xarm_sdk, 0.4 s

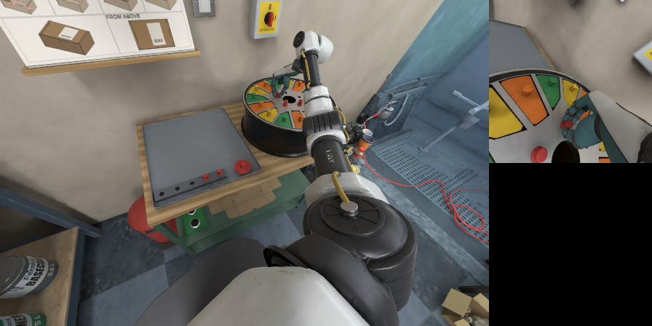R 523 -633 980, 0 0 -100, 98 18 0, 8, tips 15 34 124, 24 57 125, 5 56 124, -10 43 56, -22 41 51. Base. Head -40 49. Camera 93 -56 1371, 44 -42 -80, -63 -77 5
arm.set_servo_cartesian([522.9, -633.0, 979.7, 179.9, -0.1, 100.1])
arm.set_gripper_position(70)
arm.move_thumb(15.4, 33.6, 124.3)
arm.move_index(24.0, 56.8, 125.3)
arm.move_middle(5.4, 56.1, 124.4)
arm.move_ring(-9.9, 43.3, 55.6)
arm.move_little(-21.9, 41.4, 50.7)
base.move(0.0, 0.0, 0.0)
head.move(-39.6, 48.7)

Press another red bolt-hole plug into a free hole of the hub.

arm.set_servo_cartesian([523.1, -633.4, 982.7, 180.0, -0.1, 100.1])
arm.set_gripper_position(213)
arm.move_thumb(15.4, 24.4, 124.6)
arm.move_index(24.1, 68.0, 125.4)
arm.move_middle(5.5, 66.3, 125.4)
arm.move_ring(-9.9, 41.3, 57.5)
arm.move_little(-21.9, 40.4, 52.7)
head.move(-39.5, 48.7)
